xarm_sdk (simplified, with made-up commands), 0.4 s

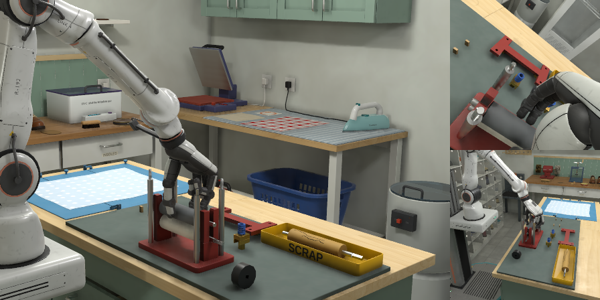R 537 -6 130, -17 0 -99, 99 -2 -17, 51, tips 21 30 176, 34 102 178, 9 102 178, -13 56 91, -30 56 83. Base. Camera -561 -1324 660, 67 71 -21, 73 -68 1
arm.set_servo_cartesian([537.1, -5.6, 130.1, -170.4, 0.4, 88.8])
arm.set_gripper_position(316)
arm.move_thumb(20.8, 30.3, 176.1)
arm.move_index(34.1, 102.2, 178.3)
arm.move_middle(9.3, 102.4, 178.0)
arm.move_ring(-13.4, 55.9, 90.7)
arm.move_little(-30.5, 55.7, 83.4)
base.move(0.0, 0.0, 0.0)

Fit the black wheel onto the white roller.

arm.set_servo_cartesian([537.7, -5.4, 164.4, -170.4, 0.4, 88.8])
arm.set_gripper_position(317)
arm.move_thumb(21.0, 29.9, 176.1)
arm.move_index(34.1, 102.1, 178.3)
arm.move_middle(9.3, 102.3, 178.1)
arm.move_ring(-14.4, 56.9, 92.7)
arm.move_little(-30.1, 55.8, 83.9)
